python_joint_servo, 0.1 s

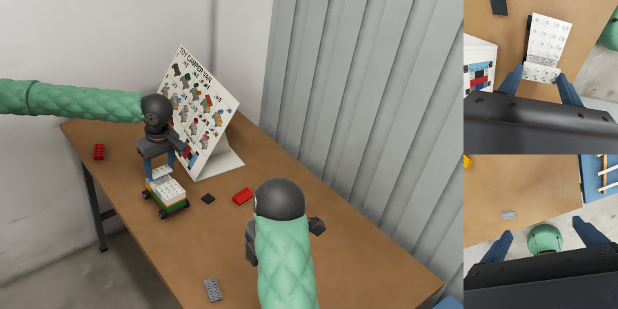R joints 63 36 -63 108 -108 106 -115, 732 -106 255, 0 0 -100, 0 -100 0, 110. L joints 39 59 -46 108 66 -94 -42, 700 413 121, 0 0 -100, -99 -17 0, 63. Torso joints 726. Base. Camera 407 -499 993, 38 66 -65, 89 -46 5
right.servo_j([1.101, 0.621, -1.101, 1.893, -1.891, 1.848, -2.006])
right.gripper.move(0.110)
left.servo_j([0.672, 1.033, -0.809, 1.882, 1.153, -1.637, -0.734])
left.gripper.move(0.063)
torso.move(0.726)
base.move(0.000, 0.000, 0.000)

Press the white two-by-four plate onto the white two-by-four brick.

right.servo_j([1.101, 0.621, -1.101, 1.894, -1.891, 1.849, -2.005])
left.servo_j([0.658, 1.023, -0.816, 1.873, 1.141, -1.619, -0.732])
left.gripper.move(0.053)
